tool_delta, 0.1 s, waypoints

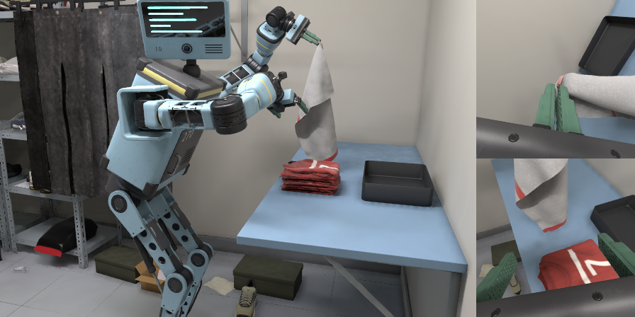R 207 247 1687, 54 58 60, 82 -23 -52, 108. L 328 -21 1893, 79 49 -37, -55 84 -6, 5. Base. Camera 1361, 0 25 97, 100 0 0

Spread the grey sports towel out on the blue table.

R501501501499499500500 L503499499500500500495 B500501500
